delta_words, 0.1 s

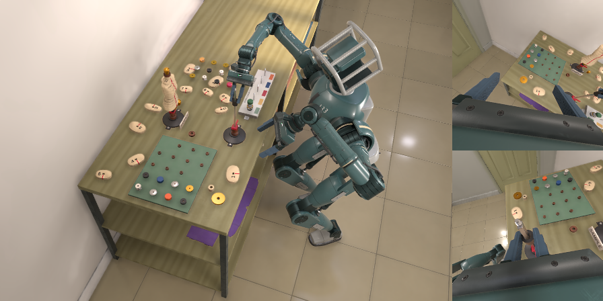R 37 1344 1359, -25 68 -69, -94 0 34, 22. L 126 1184 988, -74 67 -1, -1 0 100, 110. Base. Camera 1585, 0 78 62, 100 0 0

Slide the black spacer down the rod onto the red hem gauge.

R down 55 tipaway 0 close 22 L right 0 B500500500
